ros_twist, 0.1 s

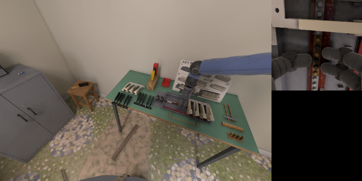R 754 -272 12, -1 0 -100, -97 23 0, 16, tips 0 -20 158, 15 18 160, -15 18 160. Base. Camera 132 3 704, 71 14 -69, 19 -98 -1

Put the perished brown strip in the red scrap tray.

twist: {linear: {x: 0.003, y: 0.000, z: -0.005}, angular: {x: 0.00, y: 0.00, z: 0.00}}
gripper: {position: 0.016}
thumb: {thumb_x: 0.000, thumb_y: 0.000, thumb_z: 0.000}
index: {index_x: 0.000, index_y: 0.000, index_z: 0.000}
middle: {middle_x: 0.000, middle_y: 0.000, middle_z: 0.000}
cmd_vel: {linear: {x: 0.000, y: 0.000}, angular: {z: 0.00}}
